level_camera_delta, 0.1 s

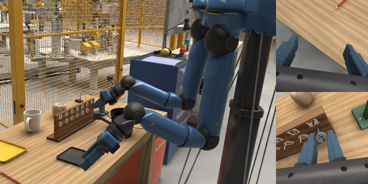R -172 535 1496, -67 68 29, 54 19 82, 24. L -133 512 883, -66 71 -24, -10 24 97, 94. Base. Camera 635, 2 29 96, 100 -8 0

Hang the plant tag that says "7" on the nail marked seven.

R498501501500500500495 L500500500 B500500500
